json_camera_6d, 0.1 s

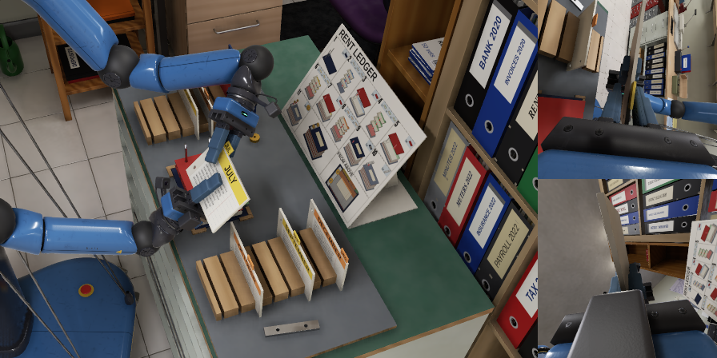R -101 8 1410, 74 -54 -39, 62 34 71, 9. L -107 -40 1439, -36 92 -13, -62 -34 -71, 22. Base. Camera 1309, 5 -66 -75
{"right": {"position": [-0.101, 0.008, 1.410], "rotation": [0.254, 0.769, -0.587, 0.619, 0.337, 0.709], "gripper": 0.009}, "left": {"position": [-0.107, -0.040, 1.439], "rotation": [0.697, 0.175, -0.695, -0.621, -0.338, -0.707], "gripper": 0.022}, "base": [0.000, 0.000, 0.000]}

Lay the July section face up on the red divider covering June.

{"right": {"position": [-0.102, 0.009, 1.411], "rotation": [0.254, 0.769, -0.587, 0.619, 0.337, 0.709], "gripper": 0.000}, "left": {"position": [-0.106, -0.041, 1.438], "rotation": [0.697, 0.175, -0.695, -0.621, -0.337, -0.707], "gripper": 0.022}, "base": [0.000, 0.000, 0.000]}
